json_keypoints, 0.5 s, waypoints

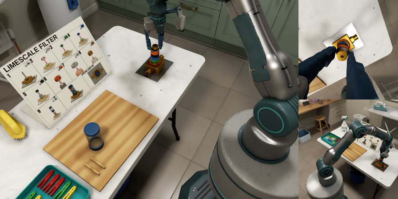R 647 -75 141, -3 -4 -100, -53 -85 5, 35. Base. Camera -48 597 876, 49 -43 -76, -66 -75 0
{"arm": {"points": [650.8, -71.0, 260.7, 661.4, -52.0, 139.5, 632.4, -98.5, 142.1]}, "base": [0.0, 0.0, 0.000]}

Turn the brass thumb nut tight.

{"arm": {"points": [655.2, -68.4, 260.2, 658.8, -54.8, 139.4, 646.1, -92.5, 141.3]}, "base": [0.0, 0.2, 0.000]}
